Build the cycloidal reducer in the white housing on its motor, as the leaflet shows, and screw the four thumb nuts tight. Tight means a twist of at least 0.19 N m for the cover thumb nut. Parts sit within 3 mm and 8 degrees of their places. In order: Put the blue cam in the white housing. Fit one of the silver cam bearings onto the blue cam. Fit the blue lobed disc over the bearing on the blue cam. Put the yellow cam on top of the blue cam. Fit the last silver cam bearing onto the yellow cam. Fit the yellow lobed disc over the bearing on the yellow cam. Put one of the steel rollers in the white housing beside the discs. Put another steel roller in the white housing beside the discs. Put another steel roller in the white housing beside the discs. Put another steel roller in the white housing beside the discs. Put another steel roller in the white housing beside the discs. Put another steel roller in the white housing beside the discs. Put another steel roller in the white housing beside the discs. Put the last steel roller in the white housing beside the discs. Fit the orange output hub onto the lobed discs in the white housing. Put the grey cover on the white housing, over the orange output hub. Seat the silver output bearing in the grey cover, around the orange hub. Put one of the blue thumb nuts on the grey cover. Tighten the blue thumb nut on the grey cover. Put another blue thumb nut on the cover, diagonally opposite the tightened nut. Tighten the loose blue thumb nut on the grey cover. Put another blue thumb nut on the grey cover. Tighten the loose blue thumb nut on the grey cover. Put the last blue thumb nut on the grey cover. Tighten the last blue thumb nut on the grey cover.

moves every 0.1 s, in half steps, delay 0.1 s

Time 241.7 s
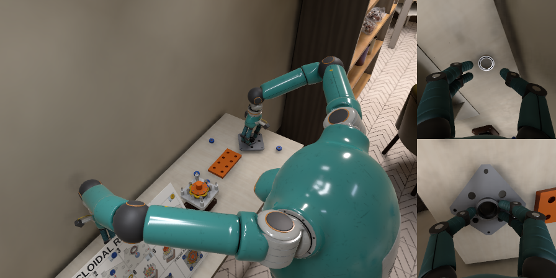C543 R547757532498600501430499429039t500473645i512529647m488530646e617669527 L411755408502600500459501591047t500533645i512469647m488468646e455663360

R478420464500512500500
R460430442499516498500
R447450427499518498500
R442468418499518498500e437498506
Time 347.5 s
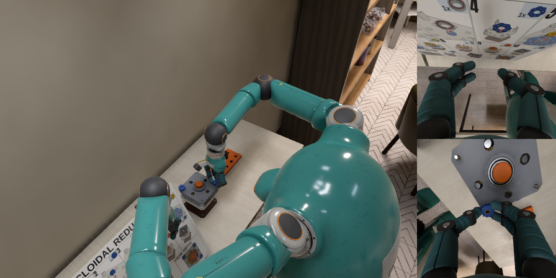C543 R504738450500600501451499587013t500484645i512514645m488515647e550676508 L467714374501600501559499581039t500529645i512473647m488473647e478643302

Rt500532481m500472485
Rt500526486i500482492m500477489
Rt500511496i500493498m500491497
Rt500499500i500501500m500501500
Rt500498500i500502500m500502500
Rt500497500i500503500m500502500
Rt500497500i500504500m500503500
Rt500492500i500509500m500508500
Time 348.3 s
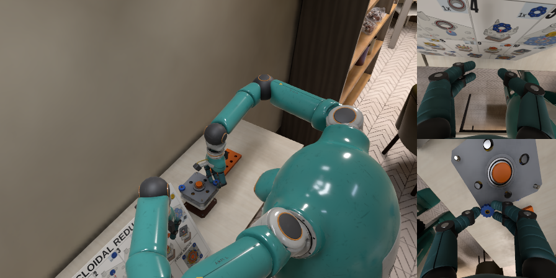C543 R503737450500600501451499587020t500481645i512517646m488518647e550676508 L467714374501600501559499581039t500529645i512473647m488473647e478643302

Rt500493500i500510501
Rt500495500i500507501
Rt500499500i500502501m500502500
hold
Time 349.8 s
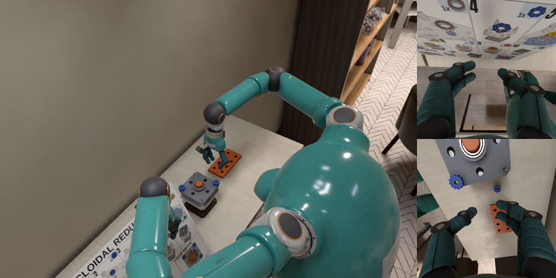C543 R503733474500600501424500565034t500474646i512525647m488525647e564673518 L467714374501600501559499581039t500529645i512473647m488473647e478643302

R498520598501446502500e542500522
R498520598501446502500e539498519
R496520599501446502500
R496522599500446500500
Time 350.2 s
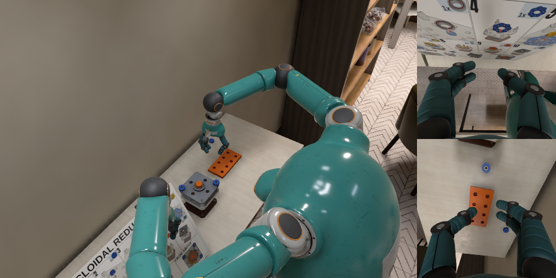C543 R503737496500600501404500529034t500474646i512525647m488525647e573674522 L467714374501600501559499581039t500529645i512473647m488473647e478644302

R496520599501446502500
R498522598501446502500
R495522597501446502500
R496524594503446501500
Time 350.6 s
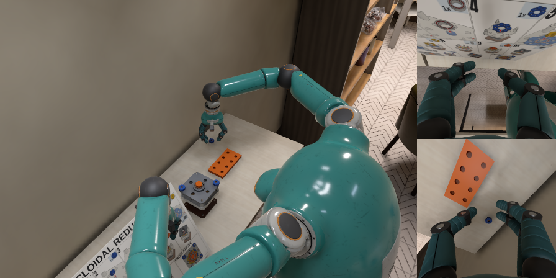C543 R502741515500600500400500494034t500474646i512525647m488525647e576676523 L467714374501600501559499581039t500529645i512473647m488473647e478644302

R497532584503456501500
R497538568501468502500
R498540540500482500500
R498536517e493510495
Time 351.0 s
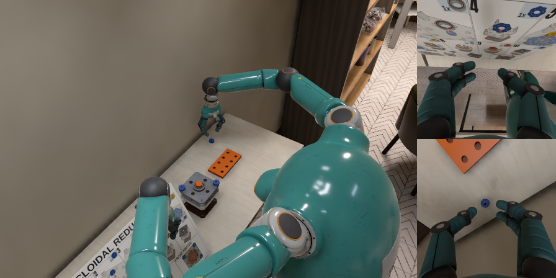C543 R502749534500600500408500461034t500474646i512525647m488525647e575681523 L467714374501600501559499581039t500529645i512473647m488473647e478644302

R499522503
R500506500
hold
hold
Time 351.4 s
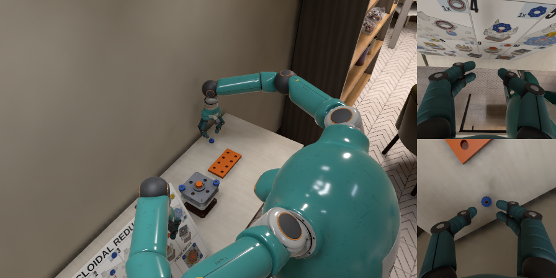C543 R502753535500600501408500460034t500474646i512525647m488525647e574681522 L467714374501600501559499581039t500529645i512473647m488473647e478644302

hold
R500518500501500502500
R500534500
R503542501
R501540502
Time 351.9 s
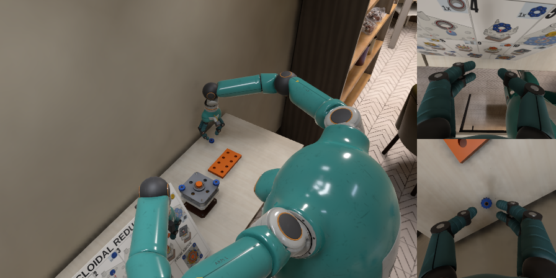C543 R502757535500600501408500460034t500474646i512525647m488525647e574684522 L467714374501600501559499581039t500529645i512473647m488473647e478644302

R500536500499500503500
R502528499
hold
R500504500
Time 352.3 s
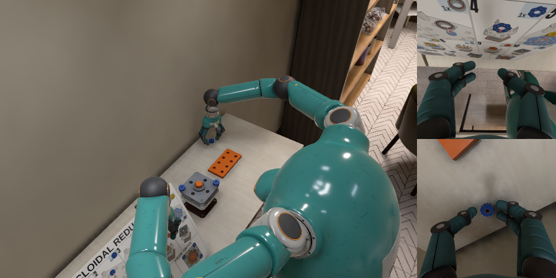C543 R502764535498600501408499460034t500474645i512525647m488525647e574687521 L467714374501600501559499581039t500529645i512473647m488473647e478644302

hold
hold
Rt500505500i500494500m500494500
hold
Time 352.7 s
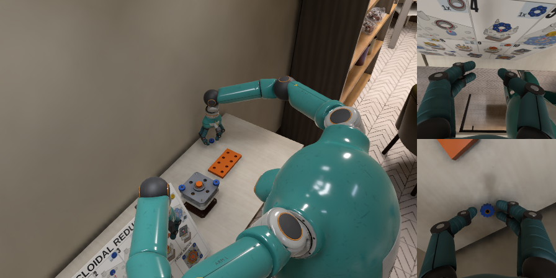C543 R502764535499600501408499460034t500474645i512525647m488525647e574687521 L467714374501600501559499581039t500529645i512473647m488473647e478644302

Ri500494500m500494500
Rt500505500i500494500m500494500
Rt500505500i500494500m500494500
Rt500505500i500494500m500494500
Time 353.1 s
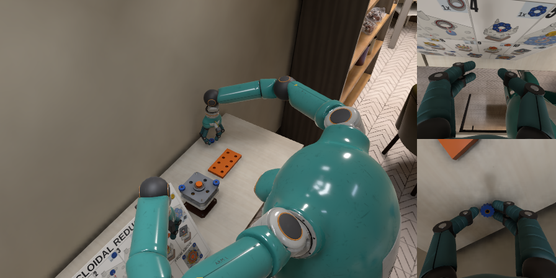C543 R502764536499600501408499460023t500478646i512518647m488518647e574687521 L467714374501600501559499581039t500529645i512473647m488473647e478644302

Rt500505500i500494500m500494500
Rt500501500i500499500m500497500
Rt500504498i500497498m500497498
Rt500508497i500495497m500495497
R499496498
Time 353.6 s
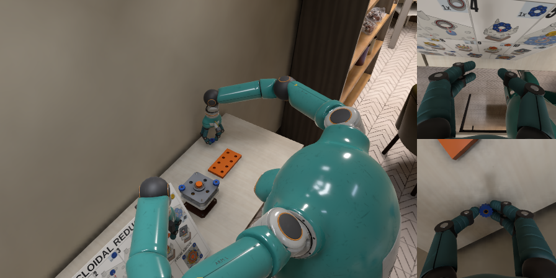C543 R502764536499600501408499460018t500479646i512514647m488514648e574687521 L467714374501600501559499581039t500529645i512473647m488473647e478644302

R501478497
R497454486500498500500
R491438464500494500500
R486438439500488500500
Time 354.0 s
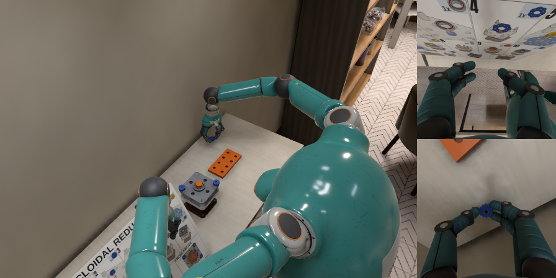C543 R502757533499600501409499459017t500480645i512514646m488514647e575683522 L467714374501600501559499581039t500529645i512473647m488473647e478644302

R483448418500482500500e487470498
R478454404499478498500
R477458403499478498500
R478460400500478500500
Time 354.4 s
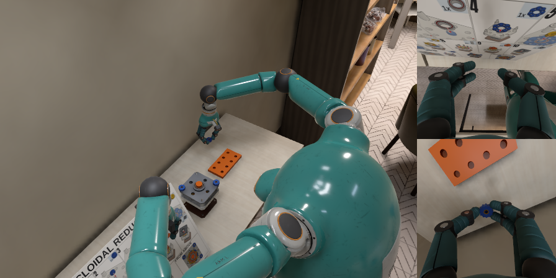C543 R497746515499600501415499447017t500480645i512514646m488514647e571678521 L467714374501600501559499581039t500529645i512473647m488473647e478643302

R478460400500476500500
R477460403499476498500
R477462403499478498500e453480474
R479460402500478500500e451476470
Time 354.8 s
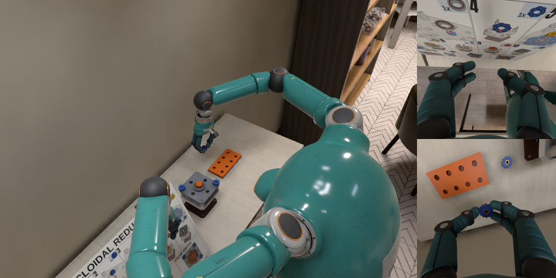C543 R492737493499600501426500433017t500480645i512514646m488514647e562674516 L467714374501600501559499581039t500529645i512473647m488473647e478643302

R478460400498478501500e451480466
R478466404497480499500
R478478409499482498500
R483500429500488500500
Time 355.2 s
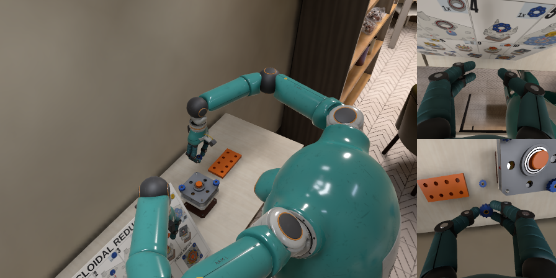C543 R487729472499600500437499422017t500480645i512514646m488514647e551671508 L467714374501600501559499581039t500529645i512473647m488473647e478643302

R490520462
R498528488
R501516497
hold
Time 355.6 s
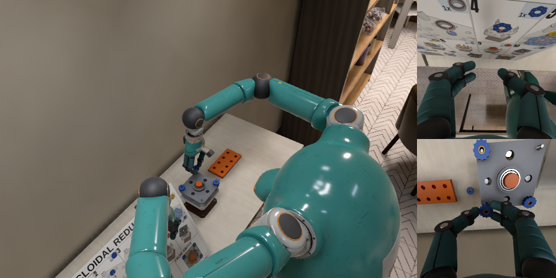C543 R485733464499600501440500420017t500480645i512514646m488514647e548673505 L467714374501600501559499581039t500529645i512473647m488473647e478643302

hold
hold
hold
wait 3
R501504502502500499500
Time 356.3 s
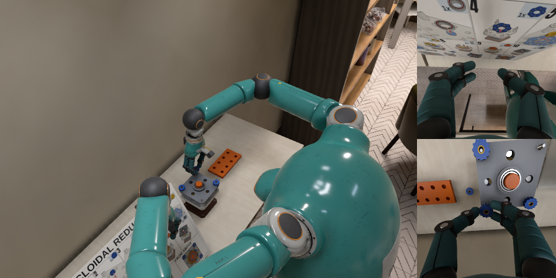C543 R485733464498600500440499420017t500480645i512514646m488514647e548674505 L467714374501600501559499581039t500529645i512473647m488473647e478643302

R501506502
R500510500
R500510500
R500508500
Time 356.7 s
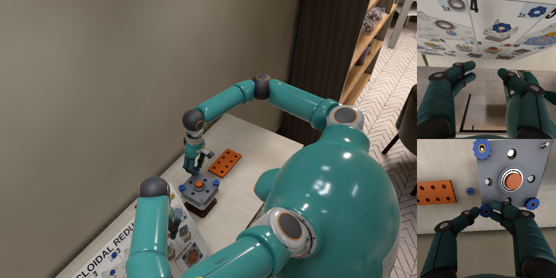C543 R485735464499600501440500420017t500480645i512514646m488514647e548674505 L467714374501600501559499581039t500529645i512473647m488473647e478643302

R500508500
R500508500
R500508500
R500506500
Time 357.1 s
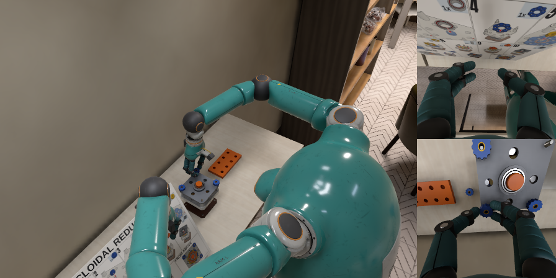C543 R485736464499600501440500420017t500480645i512514646m488514646e548675505 L467714374501600501559499581039t500529645i512473647m488473647e478643302

R500504500
R500500500501500502500
hold
hold
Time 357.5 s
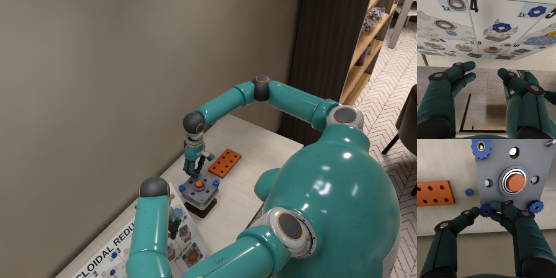C543 R485737464498600501440500420017t500480645i512514646m488514646e548675505 L467714374501600501559499581039t500529645i512473647m488473647e478643302

R498502501499512498500t500508497i500494498m500495498
R498502501499528498500t500511496i500492498m500493498
R498500501499558498500m500492498
R498500501499586498500t500511496e497496499
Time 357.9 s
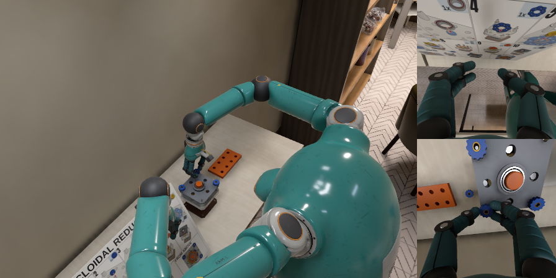C543 R485737464499600501428500430016t500481645i512514646m488514646e548676505 L467714374501600501559499581039t500529645i512473647m488473647e478643302

R499502503500600500500m500492497
R499500503500602500500
R499500503500602500500
R499502503499604498500
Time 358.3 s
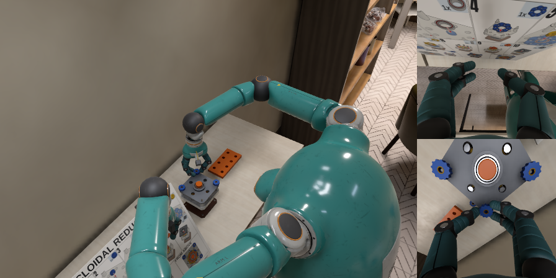C543 R485737464499600501400499497016t500480645i512513647m488514646e548676505 L467714374501600501559499581039t500529645i512473647m488473647e478644302

R501500502499604498500
R501500502502604499500e500498500
R501502502502602499500
R501500502500602500500
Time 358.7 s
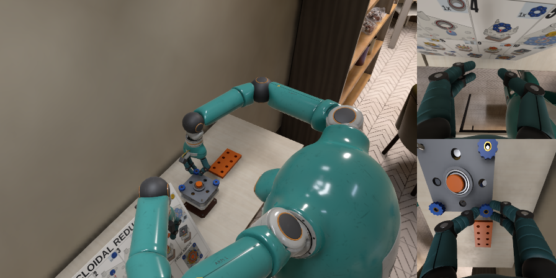C543 R485737464500600501427499568016t500480645i512513647m488514646e547677505 L467714374501600501559499581039t500529645i512473647m488473647e478643302

R501500502500604500500
R501500502500604500500e501500502
R501500502499602498500
R501500502499602498500
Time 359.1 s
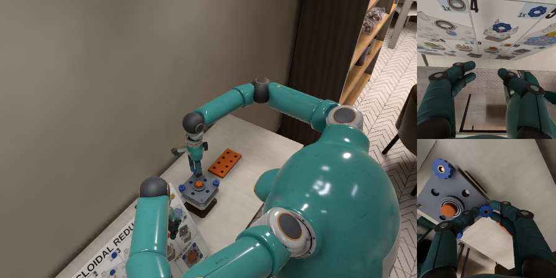C543 R485737464499600501495499600016t500480645i512513647m488514646e548678505 L467714374501600501559499581039t500529645i512473647m488473647e478644302

R503500501500604500500
R502500499500596500500e503500501
R500500500500560500500
hold
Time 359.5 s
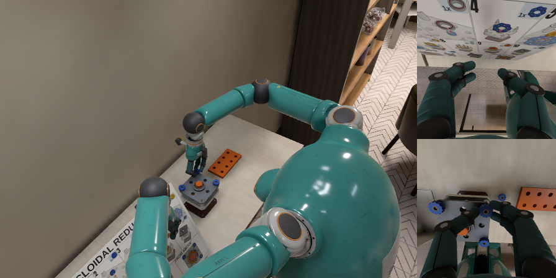C543 R486737464500600501561499579016t500480645i512513647m488514646e548678505 L467714374501600501559499581039t500529645i512473647m488473647e478643302

hold
Rt500508497i500496498m500496498
Rt500506498i500497499m500497499
R500500500500498500500t500502500i500499500m500499500
R500500500500494500500t500499500i500501500m500501500
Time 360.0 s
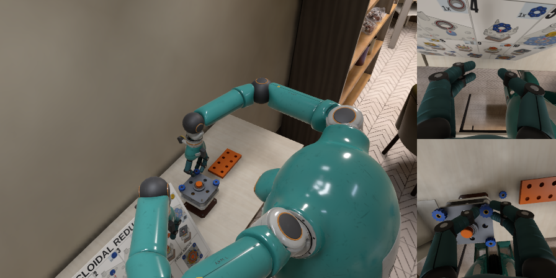C543 R486737464499600501564499577016t500480645i512513647m488514646e548678505 L467714374501600501559499581039t500529645i512473647m488473647e478643302

R500500500500480500500t500498500i500502500m500502500
R499502498500462500500t500497500i500503500m500503500
R499502498500432500500t500496500i500504500m500504500
R499500498500406500500t500496500i500508500m500507500
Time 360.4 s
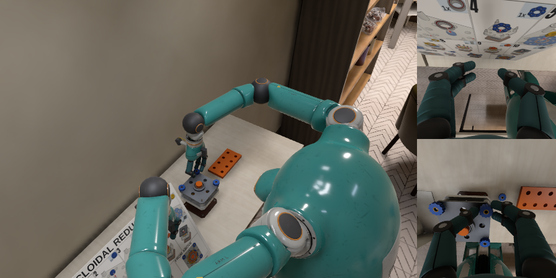C543 R485737464500600502546499589022t500477646i512516647m488517647e548678505 L467714374501600501559499581039t500529645i512473647m488473647e478643302

R499500498500394500500t500499500e500492500
R500500500500392500500t500501500i500505500
R501498502500392500500
R503500501500390500500
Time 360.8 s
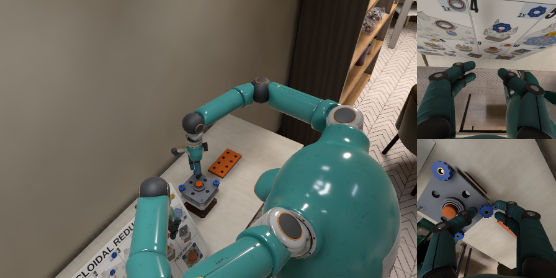C543 R485737464500600502469498595030t500475646i512523647m488523647e547677505 L467714374501600501559499581039t500529645i512473647m488473647e478643302

R502500499500390500500e501494502
R500500500500392500500
R498500501500392500500
R498500501500390500500
